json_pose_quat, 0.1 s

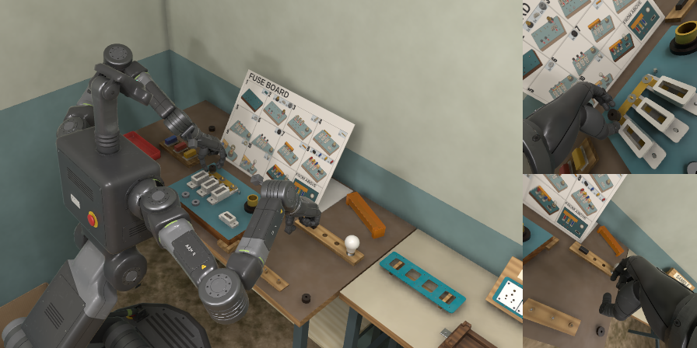R 358 -416 172, 0 0 -100, 100 0 0, 15, tips 18 25 107, 17 68 108, 6 43 74, -10 40 66, -21 39 60. L 427 71 81, -1 0 -100, -94 35 1, 31, tips 15 -24 125, 23 -69 125, 6 -70 125, -10 -40 66, -21 -39 59. Base. Camera -507 -1193 1272, 53 58 -62, 74 -67 1
{"right": {"position": [0.358, -0.416, 0.172], "rotation": [0.001, -0.707, -0.707, -0.001], "gripper": 0.015, "thumb": [0.018, 0.025, 0.107], "index": [0.017, 0.068, 0.108], "middle": [0.006, 0.043, 0.074], "ring": [-0.010, 0.040, 0.066], "little": [-0.021, 0.039, 0.060]}, "left": {"position": [0.427, 0.071, 0.081], "rotation": [0.003, 0.571, -0.821, -0.003], "gripper": 0.031, "thumb": [0.015, -0.024, 0.125], "index": [0.023, -0.069, 0.125], "middle": [0.006, -0.070, 0.125], "ring": [-0.010, -0.040, 0.066], "little": [-0.021, -0.039, 0.059]}, "base": [0.000, 0.000, 0.000]}

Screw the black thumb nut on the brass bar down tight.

{"right": {"gripper": 0.016, "thumb": [0.018, 0.026, 0.107], "ring": [-0.010, 0.040, 0.065], "little": [-0.021, 0.039, 0.059]}, "left": {"position": [0.427, 0.070, 0.081], "rotation": [-0.001, 0.759, -0.652, -0.004], "little": [-0.021, -0.039, 0.060]}}
